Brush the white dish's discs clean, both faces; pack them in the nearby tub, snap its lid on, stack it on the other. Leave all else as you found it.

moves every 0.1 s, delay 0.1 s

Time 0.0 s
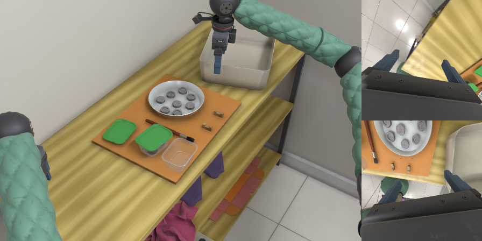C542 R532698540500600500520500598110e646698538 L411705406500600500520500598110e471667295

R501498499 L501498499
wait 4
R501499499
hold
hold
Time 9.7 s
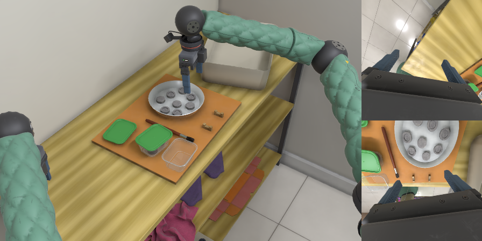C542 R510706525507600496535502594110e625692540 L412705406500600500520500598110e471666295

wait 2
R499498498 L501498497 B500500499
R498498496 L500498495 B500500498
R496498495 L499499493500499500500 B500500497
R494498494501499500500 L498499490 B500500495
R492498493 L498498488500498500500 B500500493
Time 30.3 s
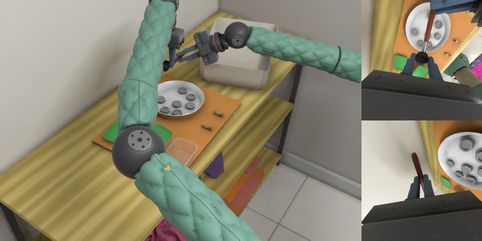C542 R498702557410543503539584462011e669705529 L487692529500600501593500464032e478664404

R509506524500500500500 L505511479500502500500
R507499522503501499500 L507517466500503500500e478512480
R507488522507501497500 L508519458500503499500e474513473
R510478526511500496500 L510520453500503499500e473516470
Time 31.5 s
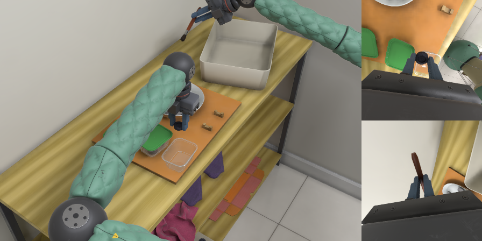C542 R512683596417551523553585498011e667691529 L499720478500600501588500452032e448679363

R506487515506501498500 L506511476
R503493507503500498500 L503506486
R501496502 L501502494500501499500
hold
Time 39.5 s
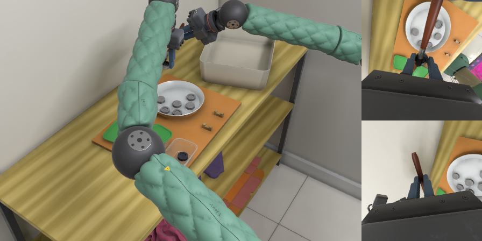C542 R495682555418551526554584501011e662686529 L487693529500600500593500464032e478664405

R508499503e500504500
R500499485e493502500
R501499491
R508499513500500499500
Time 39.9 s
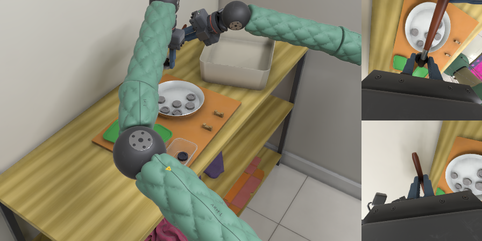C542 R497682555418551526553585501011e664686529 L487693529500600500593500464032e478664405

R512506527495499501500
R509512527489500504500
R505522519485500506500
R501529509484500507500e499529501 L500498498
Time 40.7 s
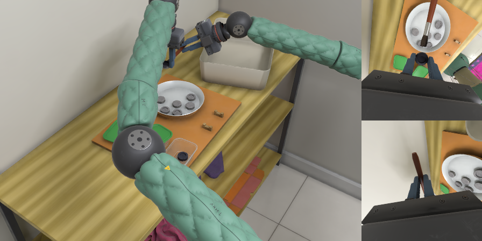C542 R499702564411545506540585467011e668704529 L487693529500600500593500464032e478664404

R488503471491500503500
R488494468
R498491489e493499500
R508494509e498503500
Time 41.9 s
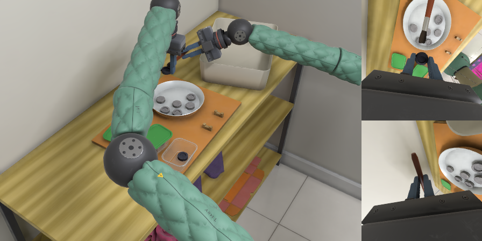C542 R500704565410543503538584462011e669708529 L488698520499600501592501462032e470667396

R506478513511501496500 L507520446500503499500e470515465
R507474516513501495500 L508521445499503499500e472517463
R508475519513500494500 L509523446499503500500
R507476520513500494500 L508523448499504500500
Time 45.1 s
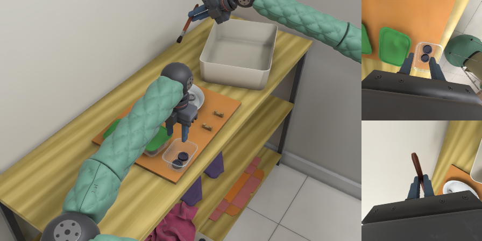C542 R508680585419552526554584502011e666689529 L496721480500600500584499446041e449680364

L499502554501507500500e522502550
L499501554501507501500
L499501554501506501500
L499502554501506500500
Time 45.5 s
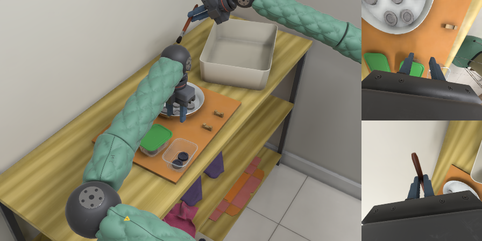C542 R508679584419552526554584502011e666688529 L496722504500600499578499438041e458680383

L499502554501507500500
L498503552501506501500e536505551
L499510550501506501500e537508547
L499517542501505501500e534513541
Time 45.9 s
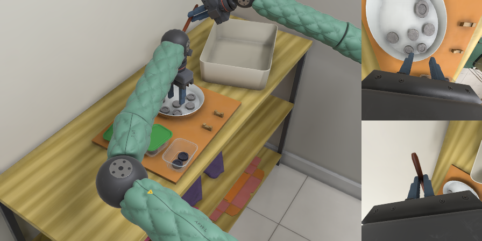C542 R508680585419552526554584502011e666688529 L496724527500600499572499431041e471681402

L499522525501503500500e523516528
L499522510
L498514501
hold
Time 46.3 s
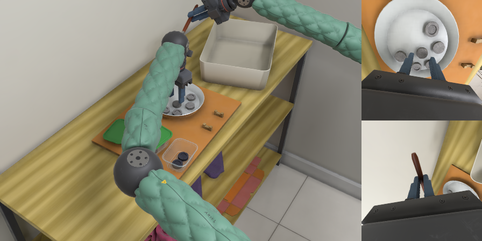C542 R507680584419552526554584502011e666688529 L495733534501600500570499429041e476685408

hold
L501499499
hold
hold
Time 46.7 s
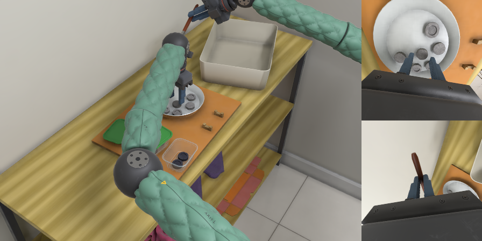C542 R508679585419552526554584502011e667688529 L496733534500600500570500429041e476685408

hold
L499499499
hold
hold
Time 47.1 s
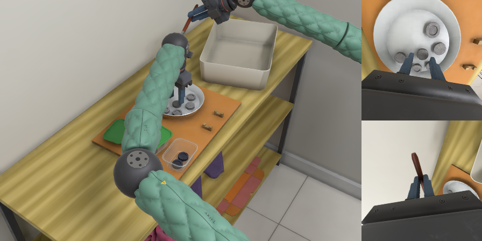C542 R508679584419552526554584502011e666688529 L495733534500600500571500429041e476686408

hold
L501508498500501501500
L501516498
L501513498
L500503499
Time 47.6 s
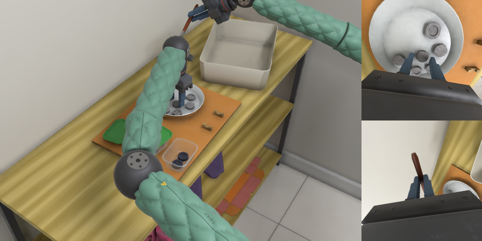C542 R508680585419552526554584502011e666688529 L496738534500600500570500428041e476688408

hold
L500498498501500500494
hold
hold
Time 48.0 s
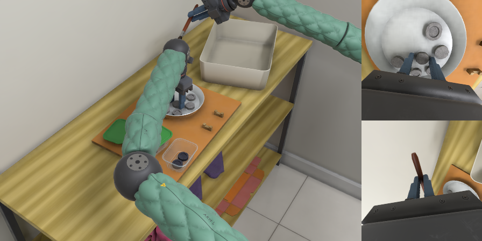C542 R508679584419552526554584502011e666688529 L496739534500600501570501428041e475688408

L500499499500500500494
hold
L500498498500500500494
hold
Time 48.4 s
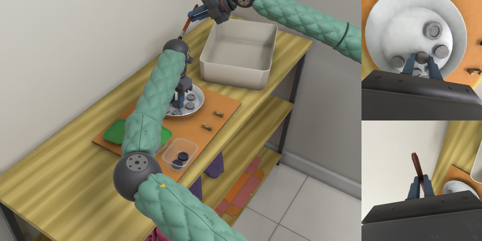C542 R508679584419552526554584502011e666688529 L495739534500600500570501428032e475688408

hold
L500497499
L501487499
L500473498500499500500
L497458496500495500500e509482508
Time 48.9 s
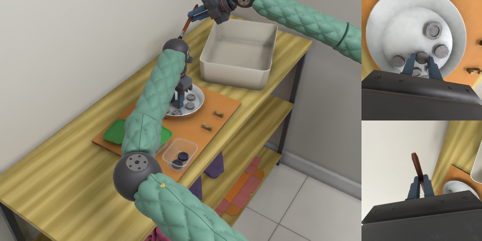C542 R508680585419552526554584502011e666688529 L496736534500600500570500429032e476686408

R500498496 L494449495500491500500e509477505
R496498488 L491444493500487500500e509477505
R492498479 L488446491500484500500e508479503
R487499468 L487446490500482500500e509478504
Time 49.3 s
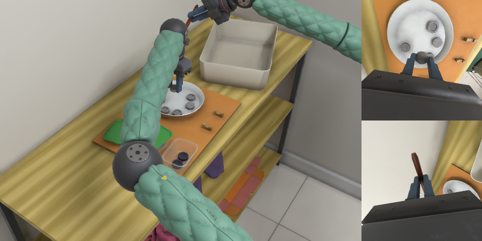C542 R507680582419552526554584502011e666688529 L493714532499600500580501440032e476674406

R485499461 L487448491500482500500e510479504
R487499464 L491457493500486500500
R491499474 L493469494500490500500
R495499486 L497484496500494500500
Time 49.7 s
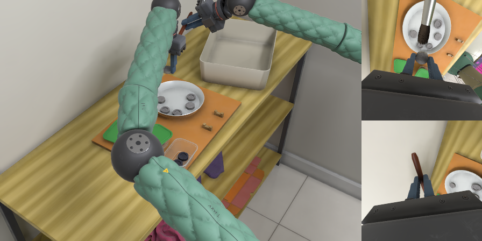C542 R501679568419552526554584502011e665687529 L488695529500600500592500460032e478665405

L499494498
hold
hold
R500498497 L500498498
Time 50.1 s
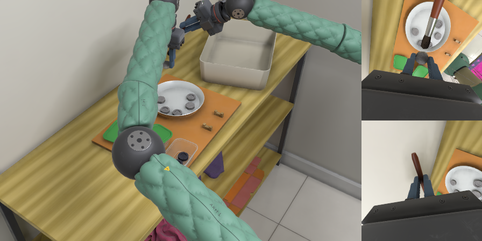C542 R500680566419552526554584502011e664687529 L487693529500600500593500463032e478665405

hold
L500498498
L500498498
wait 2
R494500490
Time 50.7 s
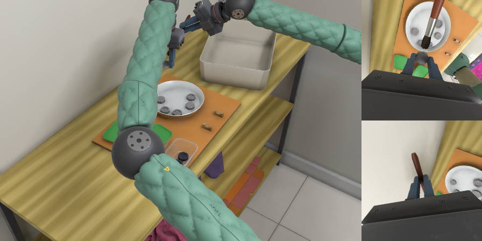C542 R500680566419552526554584502011e664687529 L487693529500600500593500463032e478665405

R489503480500500499500e485502500
R485505470e486501499 L500498498
R488504469e486503500
R499503490e495505500
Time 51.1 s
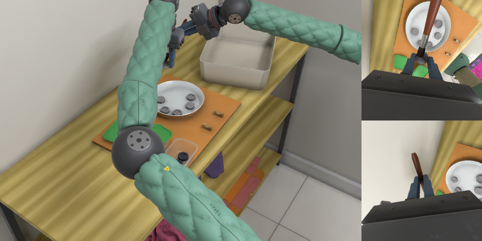C542 R496682557419552526555584502011e661686529 L487693529500600500593500463032e478665404

R508500510
R507502503
R499499485
R501499491
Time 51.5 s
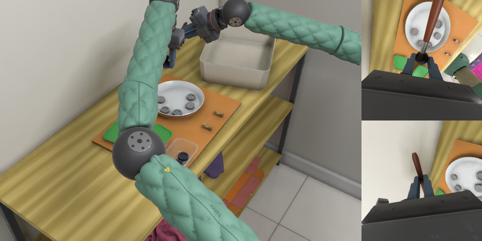C542 R497682557418552525554584500011e663686529 L487693529500600500593500463032e478665405

R509500513500499499500
R513506528495499502500
R510513528489500504500e502519501
R505523519485501505500e499523501 Le506502508
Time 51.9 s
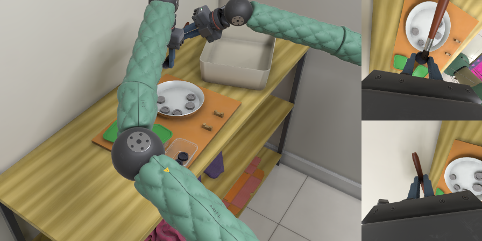C542 R500684562417552521552585496011e666691529 L487693529500600500593500463032e478665405

R501529509484500506500e499530501
R498532500483500507500e497533501 Le505504508
R496533495483500507500e495535500
R492525488483500507500e494530499
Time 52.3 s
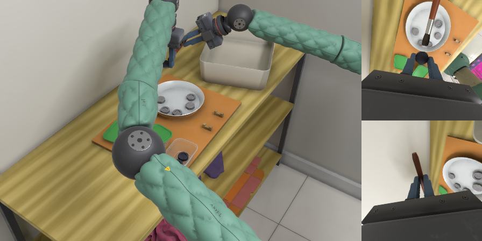C542 R500697566413548509545586475011e668702529 L487692529500600500593500463032e478664404

R490516480485500506500
R487503471491500504500
R488494469
R498492489
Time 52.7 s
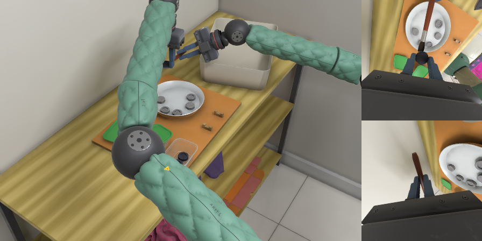C542 R496703557409542502538583460011e666706529 L487692529500600500593500463032e478664404

R508494509
R507497503
R500498485e496502500
R502497492e498501500
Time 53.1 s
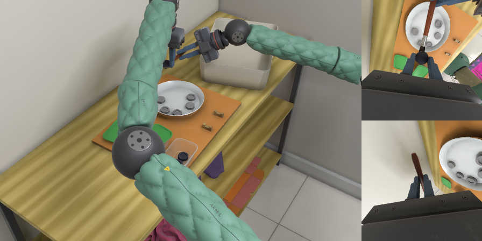C542 R497703557410543502539583461011e668705529 L487692529500600500593500463032e478664405

R509497512 L500500496
R511502523 L502504489500501500500
R508506523 L505510479500502500500
R505499519503501499500 L507517466500502500500e477515478
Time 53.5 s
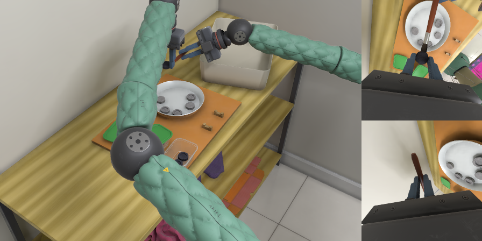C542 R500703561410543501539583461011e669707529 L488694526499600500593501462032e474666401

R505488516508501497500 L509520457500502499500e473515471
R507478516511500496500 L510520453500503499500
R509476521512500495500 L512522452500503499500
R509474523513500495500 L512524452499503499500
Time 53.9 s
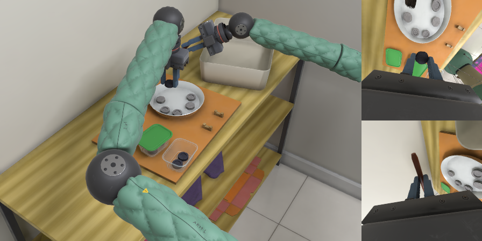C542 R503699570411546507542586470011e669702529 L492703509499600501591501459032e461671385

R508476523514500495500e489483500 L511523454499503499500e480517472
R508475523514500495500 L511523453499503500500e481515470
R509474522513500494500 L512523452500503500500e482515469
R508475520512501494500 L511523453500503499500
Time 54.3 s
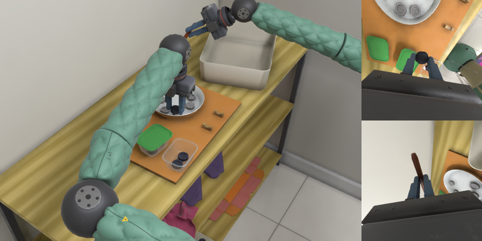C542 R506689580415550516549586487011e668694529 L496714490499600501589501455032e452677370

R507476519512501495500 L510521455499503499500
R506482515510500497500 L509517464499503499500
R505487511507500498500 L507512474
R503494505 L503505486500501500500
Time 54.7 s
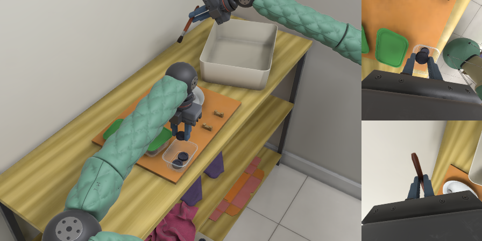C542 R509680588418552524554584501011e666689529 L500723473500600500587500451032e446682359

L501501494
hold
hold
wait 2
L500511499
